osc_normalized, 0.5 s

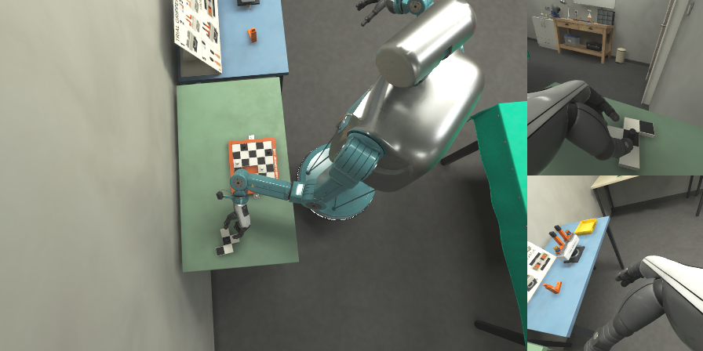R 319 -371 247, 51 63 -59, 54 -77 -35, 96, tips 15 -12 123, 21 106 124, 4 106 125. L 259 599 64, 16 73 -67, 98 -21 0, 20, tips 15 -22 124, 15 -72 125, 7 -43 74. Base. Camera 97 578 1399, 14 -17 -98, -82 -58 -1

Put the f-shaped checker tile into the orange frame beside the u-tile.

[0.000, 0.000, 0.000, 0.000, 0.000, 0.000, -1.00, 0.000, 0.000, 0.000, 0.000, 0.000, 0.000, 0.000, 0.000, 0.000, -0.026, 0.130, -0.112, -0.004, 0.004, 0.156, 0.58, 0.000, 0.000, 0.000, 0.000, 0.000, 0.000, 0.000, 0.000, 0.000, 0.000, 0.000, 0.000]
